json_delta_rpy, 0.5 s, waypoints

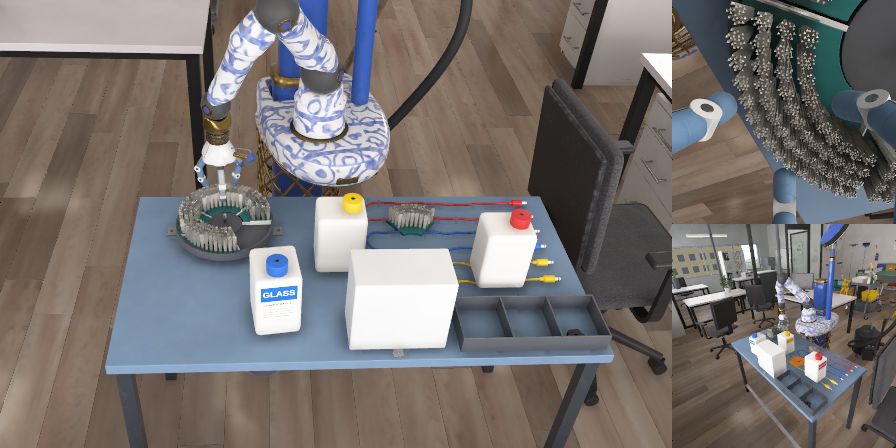R 126 -282 77, -1 1 -100, 45 -89 -1, 70, tips 0 -43 147, 38 22 147, -36 21 146. Base. Camera 1729 -468 1272, -74 24 -63, 26 96 6

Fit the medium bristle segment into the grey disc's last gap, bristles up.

{"arm": {"position": {"x": 21.9, "y": 4.4, "z": 120.0}, "rotation": {"roll": -0.3, "pitch": -0.3, "yaw": 13.5}, "grip": 0.50, "thumb": {"thumb_x": 0.0, "thumb_y": -1.1, "thumb_z": 0.0}, "index": {"index_x": -0.5, "index_y": 0.5, "index_z": 0.0}, "middle": {"middle_x": -1.3, "middle_y": 0.9, "middle_z": 0.0}}, "base": {"forward": -0.1, "left": -0.2, "turn_left": 0.0}}
